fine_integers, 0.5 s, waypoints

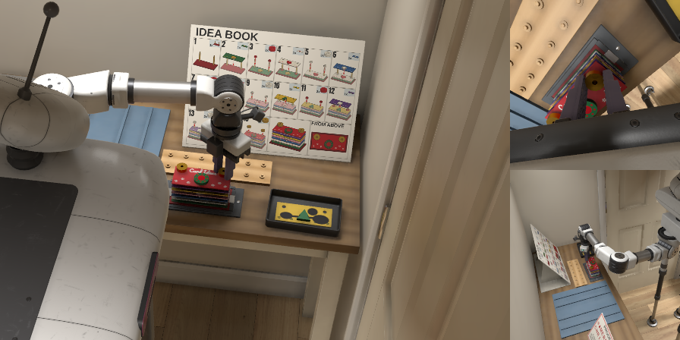R 657 -268 87, 0 0 -100, -60 -80 0, 22. Base. Camera -738 -356 1434, 72 1 -69, 8 -99 7
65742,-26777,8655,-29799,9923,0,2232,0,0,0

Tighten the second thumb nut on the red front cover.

65783,-26869,8547,-20730,23574,5,788,-6,10,0
